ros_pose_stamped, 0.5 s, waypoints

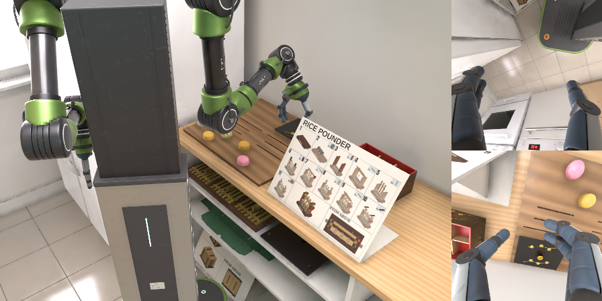R 262 -512 205, -6 3 -100, 62 79 -1, 55, tips 0 -36 145, 12 35 146, -12 35 146. L 145 224 123, 25 1 -97, -97 -5 -25, 126, tips 0 75 145, 12 -74 147, -12 -74 147. Base. Camera -1080 -183 987, 83 -5 -56, -7 -100 -2
right_pose: {position: {x: 0.2622, y: -0.5121, z: 0.2053}, orientation: {x: -0.326, y: -0.945, z: -0.004, w: 0.031}}
right_gripper: {position: 0.0546}
right_thumb: {thumb_x: 0.0000, thumb_y: -0.0363, thumb_z: 0.1454}
right_index: {index_x: 0.0115, index_y: 0.0354, index_z: 0.1464}
right_middle: {middle_x: -0.0115, middle_y: 0.0355, middle_z: 0.1464}
left_pose: {position: {x: 0.1450, y: 0.2241, z: 0.1235}, orientation: {x: -0.720, y: 0.683, z: -0.085, w: 0.091}}
left_gripper: {position: 0.1261}
left_thumb: {thumb_x: 0.0000, thumb_y: 0.0752, thumb_z: 0.1454}
left_index: {index_x: 0.0115, index_y: -0.0741, index_z: 0.1465}
left_middle: {middle_x: -0.0115, middle_y: -0.0741, middle_z: 0.1465}
base: {forward: 0.0000, left: 0.0000, turn_left: 0.000}

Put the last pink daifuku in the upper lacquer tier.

right_pose: {position: {x: 0.2734, y: -0.3293, z: 0.0775}, orientation: {x: -0.242, y: -0.970, z: 0.002, w: 0.006}}
right_gripper: {position: 0.0548}
right_thumb: {thumb_x: 0.0000, thumb_y: -0.0364, thumb_z: 0.1452}
right_index: {index_x: 0.0115, index_y: 0.0351, index_z: 0.1463}
right_middle: {middle_x: -0.0115, middle_y: 0.0351, middle_z: 0.1463}
left_pose: {position: {x: 0.1446, y: 0.2244, z: 0.1234}, orientation: {x: -0.720, y: 0.683, z: -0.086, w: 0.091}}
base: {forward: -0.0001, left: 0.0000, turn_left: 0.000}
